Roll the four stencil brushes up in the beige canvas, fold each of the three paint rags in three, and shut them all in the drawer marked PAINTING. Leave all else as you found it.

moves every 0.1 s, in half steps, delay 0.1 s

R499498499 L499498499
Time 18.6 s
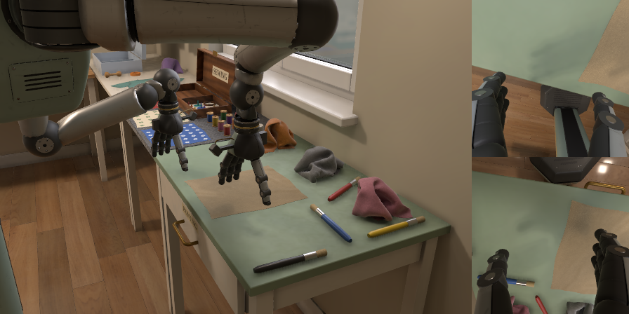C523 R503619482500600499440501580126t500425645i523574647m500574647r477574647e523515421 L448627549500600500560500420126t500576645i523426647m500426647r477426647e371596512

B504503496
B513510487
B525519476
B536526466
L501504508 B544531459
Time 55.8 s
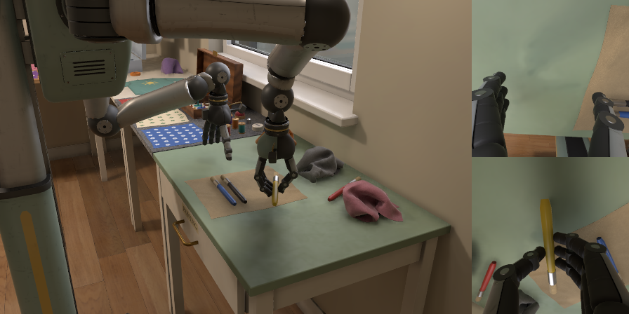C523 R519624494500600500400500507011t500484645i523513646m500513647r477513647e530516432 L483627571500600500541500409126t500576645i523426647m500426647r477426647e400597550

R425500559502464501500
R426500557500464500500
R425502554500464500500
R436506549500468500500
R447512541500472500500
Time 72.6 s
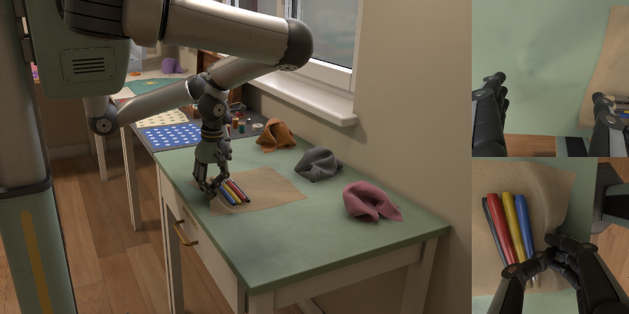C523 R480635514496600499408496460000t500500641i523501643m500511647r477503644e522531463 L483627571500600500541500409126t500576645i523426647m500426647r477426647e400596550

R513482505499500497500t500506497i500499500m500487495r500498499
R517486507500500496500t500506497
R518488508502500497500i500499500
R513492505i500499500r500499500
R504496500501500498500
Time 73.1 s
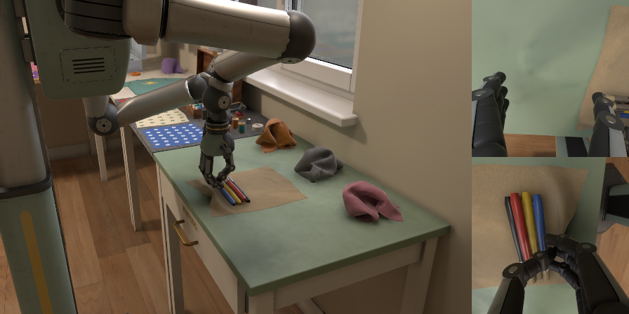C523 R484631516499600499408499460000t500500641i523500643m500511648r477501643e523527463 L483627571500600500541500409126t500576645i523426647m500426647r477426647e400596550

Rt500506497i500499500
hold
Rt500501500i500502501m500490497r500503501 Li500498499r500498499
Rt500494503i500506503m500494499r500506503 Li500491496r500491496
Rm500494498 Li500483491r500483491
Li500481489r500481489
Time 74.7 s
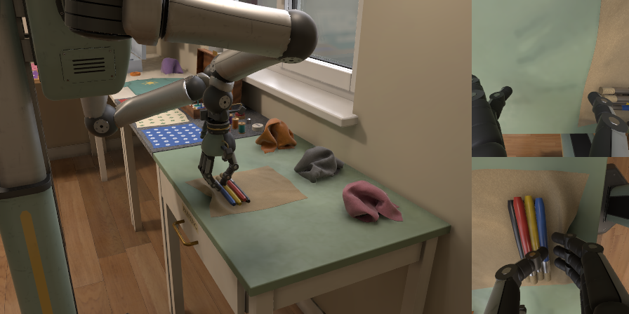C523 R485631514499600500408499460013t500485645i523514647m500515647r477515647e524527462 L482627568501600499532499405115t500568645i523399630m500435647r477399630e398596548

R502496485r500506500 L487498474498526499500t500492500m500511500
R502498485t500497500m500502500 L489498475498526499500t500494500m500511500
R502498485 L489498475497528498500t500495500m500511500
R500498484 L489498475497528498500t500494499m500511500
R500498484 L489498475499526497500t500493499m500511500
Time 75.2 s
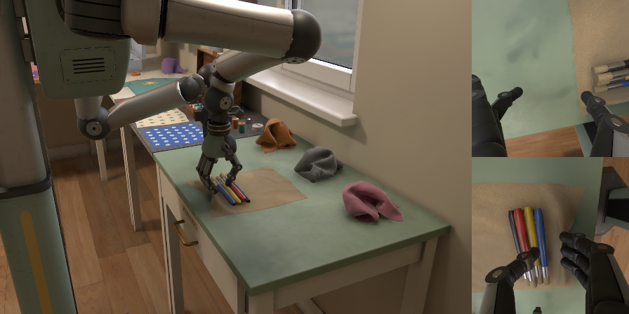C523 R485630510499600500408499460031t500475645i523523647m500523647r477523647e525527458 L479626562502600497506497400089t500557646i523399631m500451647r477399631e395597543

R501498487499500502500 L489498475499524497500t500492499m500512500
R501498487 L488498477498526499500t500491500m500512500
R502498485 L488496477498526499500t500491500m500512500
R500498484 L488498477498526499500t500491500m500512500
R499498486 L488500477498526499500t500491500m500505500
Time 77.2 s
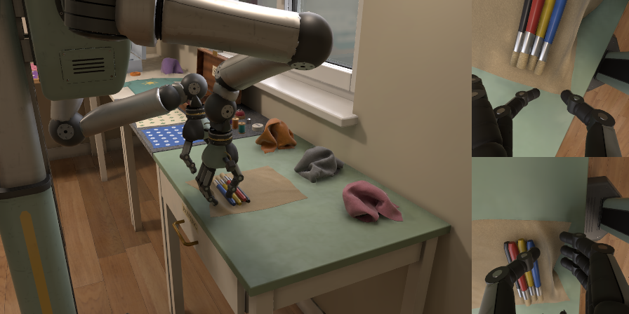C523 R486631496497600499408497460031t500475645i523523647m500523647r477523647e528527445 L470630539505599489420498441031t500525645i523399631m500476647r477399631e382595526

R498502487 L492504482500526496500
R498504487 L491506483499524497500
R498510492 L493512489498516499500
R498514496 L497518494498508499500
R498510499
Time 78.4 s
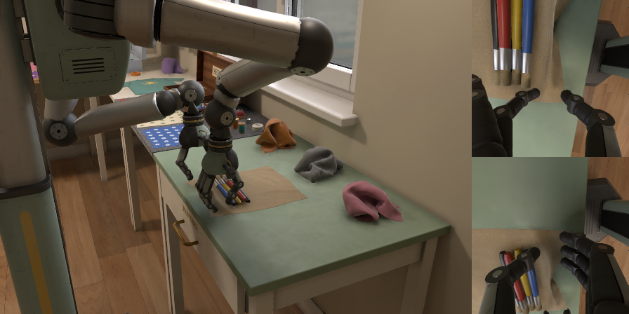C523 R486634493497600499408497460031t500475645i523523647m500523647r477523647e527529443 L469633535506599487409500458031t500525645i523399631m500476647r477399631e379593522

R500502496t500497500i500503500m500503500r500503500 L498504503501500498500t500503500m500498500
R501502494m500502500 L498506503m500498500
R502504492t500497500i500504500m500503500r500503500 L497508505501500498500t500503500m500498500
R504506493t500497500m500503500r500503500 L497508505501500498500m500497500
R503506495m500502500 L496508502501500498500t500502500m500498500
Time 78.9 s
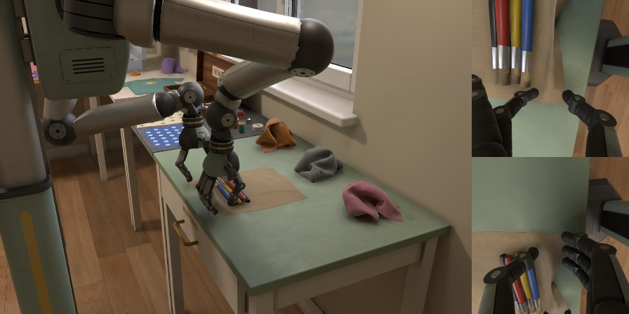C523 R487635492497600499408497460036t500472645i523526647m500526647r477526647e527529441 L469635536507599488409501458036t500528645i523399631m500474647r477399631e378593522

R499506497 L497508501
R498506499 L499508502
R498506499 L499506502
hold
hold
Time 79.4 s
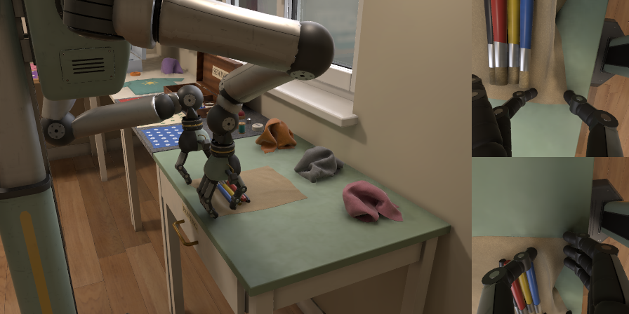C523 R487637491497600499408497460040t500470645i523528647m500528647r477528647e527530440 L469637536507599488409501458040t500530645i523399631m500472647r477399631e377593523

R499500502499500502500t500501501i500498500m500498500r500498500 L500504500t500498500i500498498m500502500r500498498
R501500503t500502500 L502504501t500497500m500505499
R502500501t500505499i500496499m500497499r500497499 Lt500493498i500501501m500510497r500501501
R502500501t500502500m500497500r500497500 L503504502t500492498i500505504m500510497r500505504
R503500502t500504500i500496500m500496500r500496500 Lt500492498i500507506m500508498r500507506
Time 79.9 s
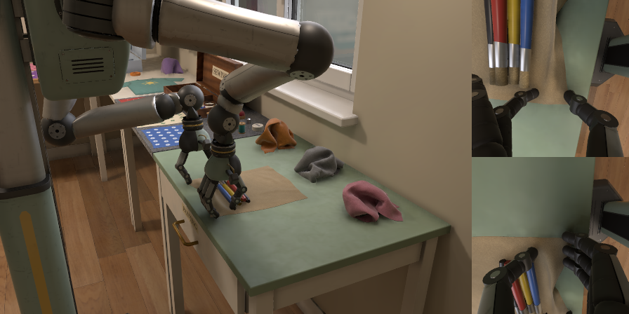C523 R487637491497600499408497460036t500472645i523526647m500526647r477526647e527530440 L469637536507599488409501458035t500530645i523400632m500477646r477400632e378593523

Rt500502500i500499500m500499500r500499500 L503502502t500494499i500508506m500505499r500507506
R502500501t500505499i500497499m500497499r500497499 Lt500495500i500507505m500504500r500507505
R502500501t500506499i500496499m500497499r500497499 L502502501t500495500i500505504
Rt500505499 L502502501t500495500i500505503m500503500
R501498503m500498500r500498500 L502502501t500495500i500503502m500503500
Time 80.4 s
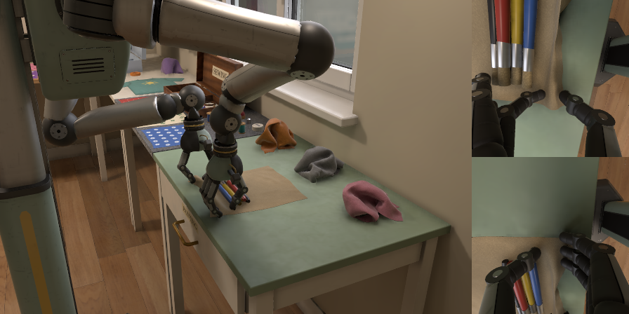C523 R489637492497600499408496460027t500477644i523521646m500522646r477522646e527530440 L470637537507599488409501458019t500522643i523410639m500485644r477412640e379594523

R502498501t500503500i500498500m500498500r500497500 L502502501t500495500i500501500m500503500
R502498501i500498500m500498500 L502502501m500503500
R502500501t500502500i500498500m500498500e502492505 L503502502t500496499m500503499
R501498503t500498502i500501501m500501501r500501501e502492505 Lt500496499m500503499
R503498502t500501501i500498501m500498501r500498501 L502502501t500496499m500503499
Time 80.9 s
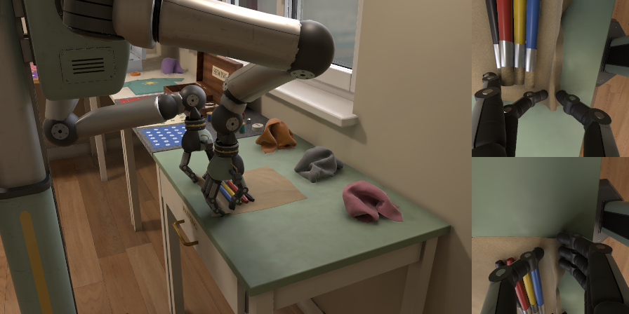C523 R489637492496600498408496460020t500481643i523518646m500519646r477519646e528529441 L471637537507599488409501458010t500517643i523416643m500489644r477414642e380594523

Rt500502501i500497501m500497501r500497501 L503500502m500502500
R502500501t500504500i500496500m500496500r500495500 Lt500497500m500502500
R502500501t500504501i500495500m500495500r500495500 L502500501
R502498501t500504501i500495500m500495500r500494500 L502500501t500498500m500502500
Rt500504500i500495500m500495500r500495500 L502500501t500498500m500502500
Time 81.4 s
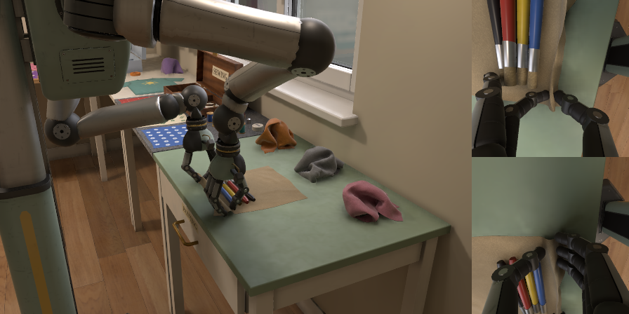C523 R490637493497600499408496460014t500484644i523515646m500516647r477515647e528529441 L472637538507599488409501458003t500514643i523416643m500492643r477414642e380594523

R500500500t500505500i500495500m500495500r500495500 Lt500497500
Rt500505500i500495500m500495500r500494500 Lm500502500
Rt500505500i500495500m500495500r500495500
Rt500505500i500495500m500495500r500494500 Lt500497500m500503499
Rt500505500i500495500m500495500r500494500
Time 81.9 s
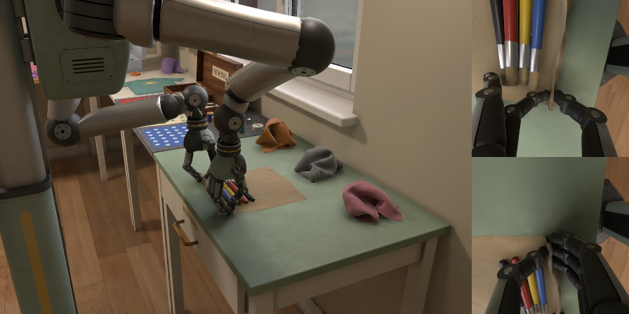C523 R491637493497600499408496460002t500489645i523508647m500509647r477508647e528529441 L472637538507599488409501458001t500512643i523417643m500493644r477414642e381594523

Rt500505500i500495500m500494500r500494500 Lm500504499
Rt500501500i500495500m500492499
Rt500503499i500499500m500496498r500498499 Lt500497499
Rt500508497i500498499m500493497r500496498 Lm500505498
Rt500511495i500497498m500492496r500495497
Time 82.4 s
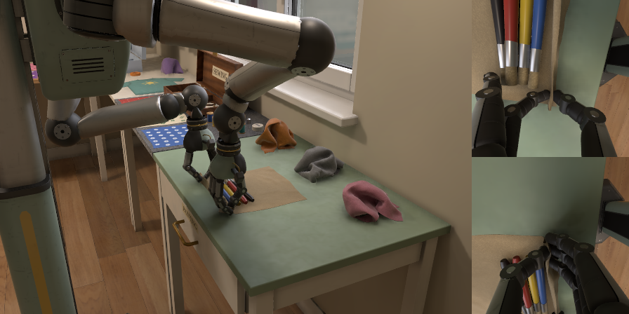C523 R491637493497600499408496460000t500491646i523502647m500508648r477502647e528529440 L472637538507599488409501458000t500511643i523417643m500493645r477414642e381594523

Rt500510496r500496498
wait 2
R500498500 L500498500
R500494500m500491497 L500492500
R503486502 L502484501
R503480502 L502478504t500498500i500494496m500502499
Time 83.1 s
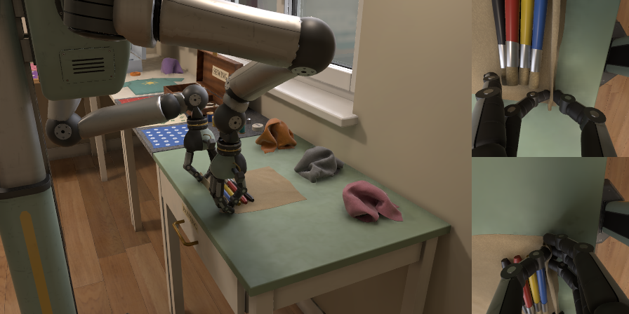C523 R491637493497600499408496460000t500492646i523499645m500509648r477500646e528528441 L472637538507599488409501458000t500511643i523417643m500493645r477414642e381594523

R507478504 L504476505t500500501i500492495m500500501r500495496
R510480506 L509478505i500490494r500493495
R515482506 L515482506t500499500i500491494m500501500r500492494
R515482506 L517482507i500493495m500502499r500492494
R517484507 L516486509t500498500r500493495
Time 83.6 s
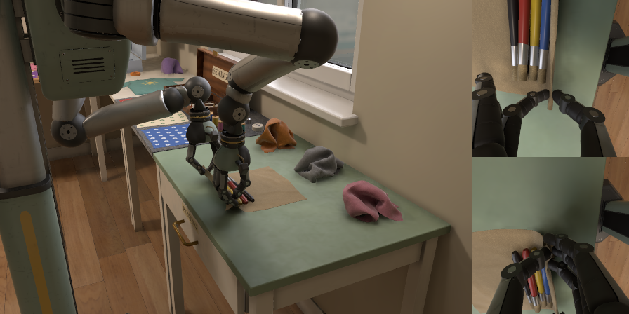C523 R494632494497600498408496460000t500493646i523499645m500510649r477499646e529525440 L475631539507599488409502458001t500511644i523409639m500493646r477412641e385595524

R518488508 L517488510
R519490511 L518490508r500494496
R519492511 L520492509i500499499
R520494509 L519494511m500503499
R520494509 L521494512
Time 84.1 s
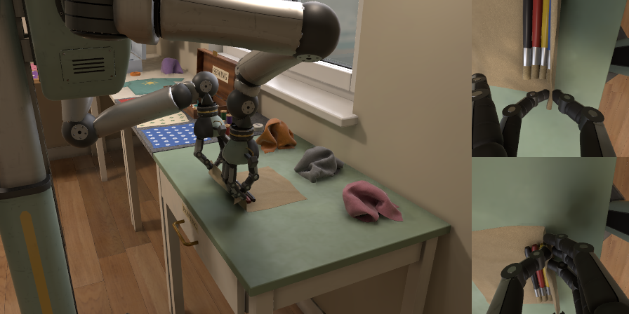C523 R499629497496600498408496460000t500493646i523499645m500510649r477499646e529522440 L480628542507599488409501458000t500510644i523405636m500492645r477406636e392595525

R517494510 L518496508
R512496507 L513496505e514504515
R507498504 L505498503
hold
hold
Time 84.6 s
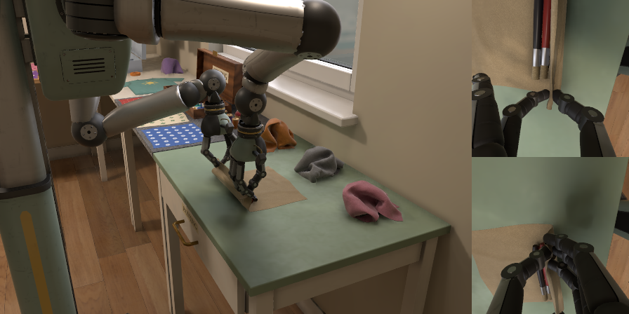C523 R504628499496600498408496460000t500493646i523499645m500510649r477499646e529521440 L484627544507599488409501458000t500510644i523407637m500492646r477404635e396596527

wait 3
L497498501
hold
hold
R503498502 L502498501
R507498504 L507500504
R513500505 L514500508
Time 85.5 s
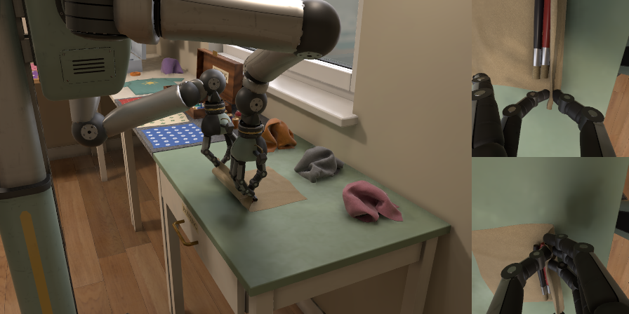C523 R504628499497600498408496460000t500493646i523499645m500510649r477499646e529521440 L485627544507599488409502458000t500510644i523407637m500492646r477404635e397596527

R518500508 L517500510
R520500509 L518500508
R518500508 L518500508
R518502508 L516502509
R518502508501500498500 L517502510
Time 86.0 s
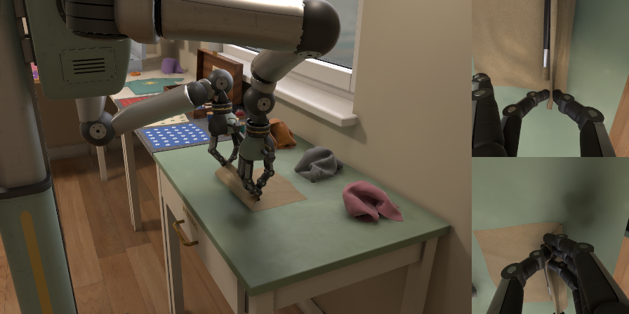C523 R509628501496600498408496460000t500493646i523499645m500510649r477499646e529521441 L490628546507599488409501458000t500510644i523407637m500492646r477404635e402596529

R517504507 L518504508
R516504509 L517506507
R514504508 L512504507
R509502505 L509502505
L505500503
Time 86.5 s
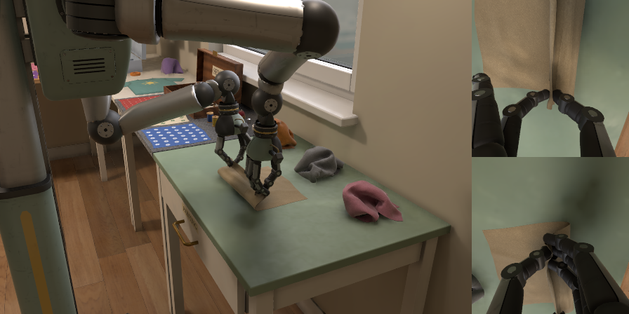C523 R514630504497600499408497460000t500493646i523499645m500510649r477499646e529521442 L495629549507599488409501458000t500510644i523407637m500492646r477404635e406595530

hold
hold
hold
hold
hold
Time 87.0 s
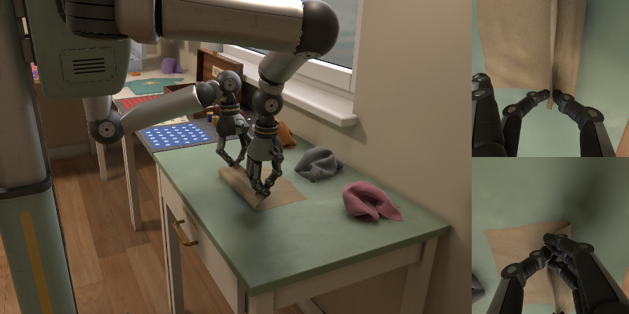C523 R514630504497600499408497460000t500493646i523499645m500510649r477499646e529521442 L495629549507599488409501458000t500510644i523407637m500492646r477404635e407595531

hold
hold
hold
hold
hold
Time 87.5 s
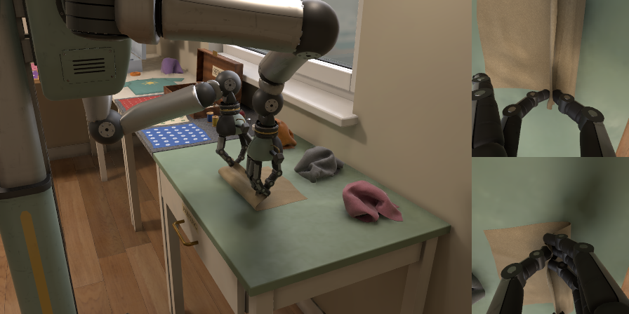C523 R514630504497600499408497460000t500493646i523499645m500510649r477499646e529521442 L495629549507599488409501458000t500510644i523407637m500492646r477404635e407595531

hold
R500500500
R502500501498500503500 L500500500
R503502502497500510500e499496513 L503502502
R509504505494500515500 L507504504
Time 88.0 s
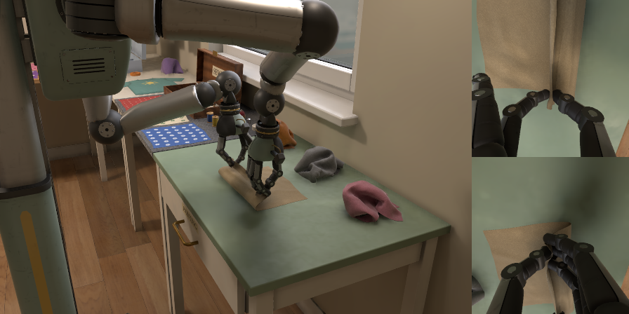C523 R515630504495600498408494460000t500493646i523499645m500510649r477499646e529522443 L496630549507599488409501458000t500510644i523407637m500492646r477404635e407595531

R512506507492500518500 L509504505
R510508506492500518500 L509506505
R511508504492500518500 L509508505
R509508505492500518500 L507508504
R507510504490500517500 L505508503
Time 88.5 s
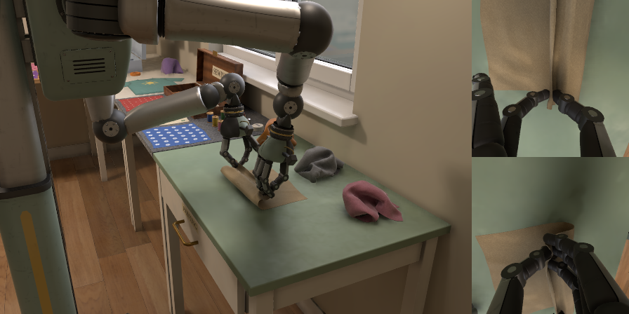C523 R518632505478597491411476461000t500493645i523499645m500510649r477499646e528523449 L498632550507599488409501458000t500510644i523407637m500492646r477404635e409595531

R503512502490500517500 L503510502
R503512502492500518500 L502512504
R502510501494500515500 L501510503
R502506501496500511500 L500506500
hold
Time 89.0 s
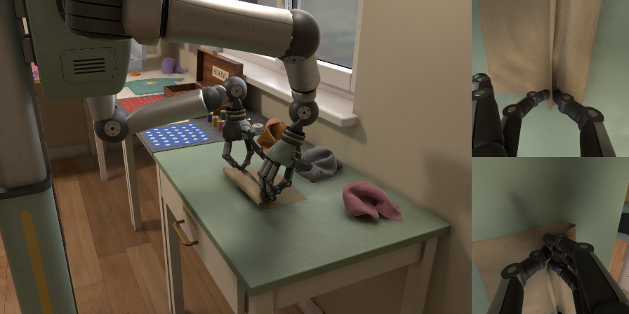C523 R519635506463591484416459464000t500493645i523499645m500510649r477499645e524527460 L500634551507599488409501458000t500510644i523407637m500492646r477404635e410595532

Lt500498500
L497500501t500497499m500505498
Lt500498500m500504499
Lt500498499
R500500500t500505497i500503500m500493496r500502500 L500500500t500499500i500496497m500503499r500499499
Rt500503499i500504501m500494497r500504501 Lt500502500m500499500r500495496
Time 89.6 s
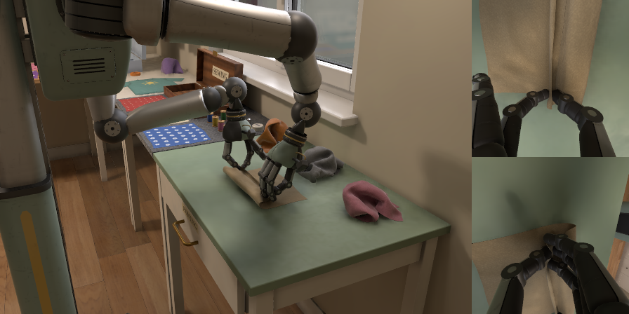C523 R519635506461591483417458464000t500493645i523499645m500510649r477499645e523527462 L500635551507599488409501458000t500510644i523407637m500492646r477404635e410595532

R500498500t500497500i500509502m500498498r500509501 L502498501t500505501i500491492m500496501r500494494
R502498501t500499500i500505502m500495498r500506501 Lt500503501i500493494m500497501r500494495
R502498501t500496500i500507501m500499498r500509501 L502498501t500506500i500493494m500494500r500497497
R502498501t500498499i500502500m500497498r500505501 Lt500502500i500495495m500498500r500496496
Rt500495499i500505500m500501498r500507500 L502496501t500504500m500496500r500497497
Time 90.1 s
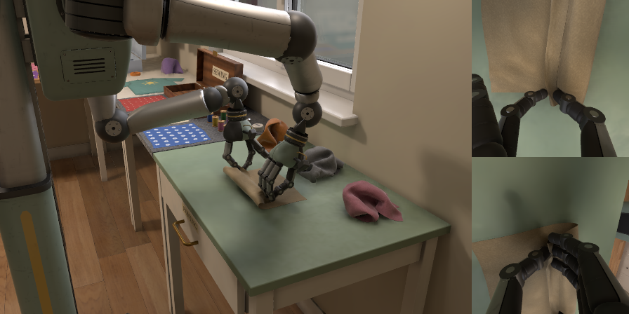C523 R520635506461591483417458464001t500490645i523507647m500509647r477508646e523527463 L500635551507599488409501458008t500514645i523400632m500488647r477400631e411595532

R500496500t500498500i500501500m500500499r500504500 Lt500502500m500499500
R502496501t500496500i500505500m500504499r500507500 Lt500505500m500495500r500496496
Rt500494500i500507500m500507500r500506500 L500498500t500506500m500494500
Rt500491500i500510500m500510501r500508500
Rt500492500m500509501 L500498500
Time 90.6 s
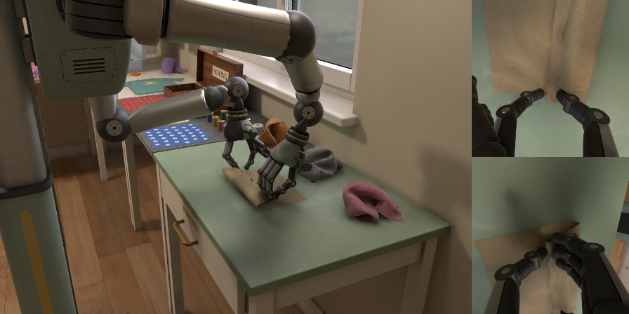C523 R521635507461591483417458464010t500485645i523513647m500513646r477515646e523527463 L501634551507599488409501458019t500519645i523398629m500482647r477400631e411595532

hold
hold
hold
Ri500501500
hold
